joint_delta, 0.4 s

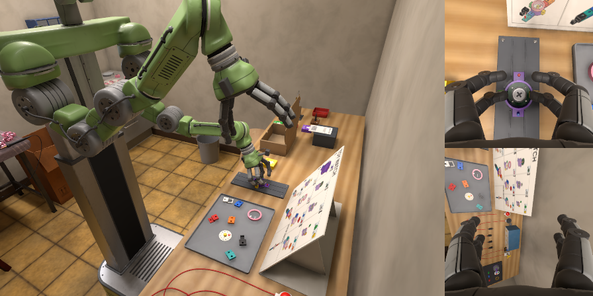R joints -9 56 61 18 127 142 129, 694 -94 486, 41 11 -90, 90 8 42, 126, tips 18 -74 147, 18 74 147, -18 74 147, -18 -74 147. L joints 10 -22 75 39 29 -74 99, 601 261 33, 50 -4 -87, 0 -100 4, 36, tips 18 26 131, 18 -26 131, -18 -25 129, -18 26 130. Torso joints 720. Base. Camera 866 -565 748, -41 74 -53, 89 46 -5

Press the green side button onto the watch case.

R500509485501505493505500 L520524464479541526463500t500500501i500500500m500499502r500500501 B500500500
